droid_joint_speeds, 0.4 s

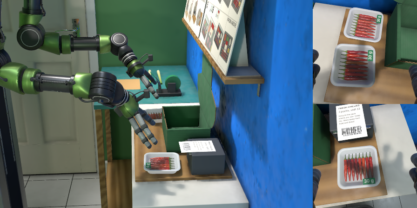R joints 9 -18 106 50 -65 57, 483 -195 158, 61 -3 -79, -4 -100 0, 126, tips 0 -75 146, 12 74 147, -12 74 147. L joints 8 -16 104 48 -63 60, 502 201 158, 61 5 -79, 9 -100 0, 126, tips 0 75 145, 12 -74 147, -12 -74 147. Torso joints 795. Base. Camera 466 -1338 724, 3 92 -38, 100 -3 0

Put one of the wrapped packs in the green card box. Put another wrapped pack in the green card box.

[0.01, -0.01, 0.01, 0.01, -0.01, -0.01, 0.00, 0.000, 0.000, 0.000, 0.000, 0.000, 0.000, 0.000, 0.000, 0.000, -0.01, -0.01, 0.01, 0.00, 0.01, 0.00, 0.00, 0.000, 0.000, 0.000, 0.000, 0.000, 0.000, 0.000, 0.000, 0.000, 0.000, 0.077, 0.028, 0.076]
